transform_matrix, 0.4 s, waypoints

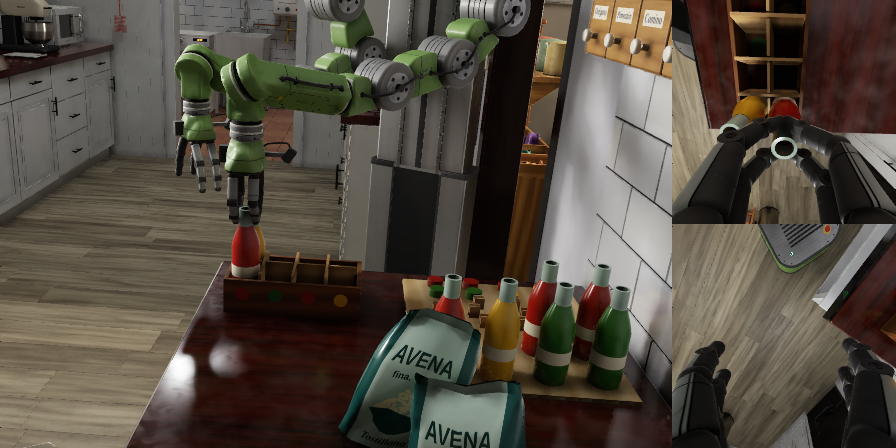R 419 -351 164, 0 0 -100, 49 87 0, 126, tips 18 -74 147, 18 74 147, -18 74 147, -18 -74 147. L 618 -73 183, 0 0 -100, 90 44 0, 0, tips 19 4 144, 18 -5 145, -18 -4 146, -18 5 146. Base. Camera 1609 632 604, -84 -43 -33, -48 88 6
right matrix: -0.871 0.491 0.001 0.419 0.491 0.871 0.000 -0.351 -0.001 0.000 -1.000 0.164; gripper: 0.126; thumb: 0.018 -0.074 0.147; index: 0.018 0.074 0.147; middle: -0.018 0.074 0.147; ring: -0.018 -0.074 0.147
left matrix: -0.440 0.898 -0.004 0.618 0.898 0.440 0.003 -0.073 0.005 -0.002 -1.000 0.183; gripper: 0.000; thumb: 0.019 0.004 0.144; index: 0.018 -0.005 0.145; middle: -0.018 -0.004 0.146; ring: -0.018 0.005 0.146
base: 0.000 0.000 0.000

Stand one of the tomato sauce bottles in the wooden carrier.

right matrix: -0.871 0.491 0.001 0.419 0.491 0.871 -0.001 -0.351 -0.001 -0.001 -1.000 0.164
left matrix: -0.440 0.898 -0.001 0.618 0.898 0.440 0.002 -0.072 0.002 0.000 -1.000 0.159; thumb: 0.018 -0.024 0.124; index: 0.018 0.036 0.112; middle: -0.018 0.038 0.110; ring: -0.018 -0.039 0.109
